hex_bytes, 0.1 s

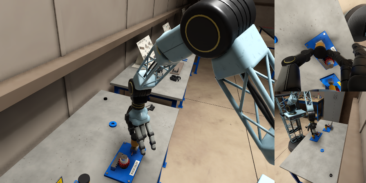R 34 657 725, 0 100 1, 55 1 -83, 39, tips 0 -32 176, 30 107 170, 0 30 178, -30 107 170. Base. Camera 773, 3 49 87, 100 -6 0

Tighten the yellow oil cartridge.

8058028057FF7FF791C378007E18068008008008008278078008057EF800800800
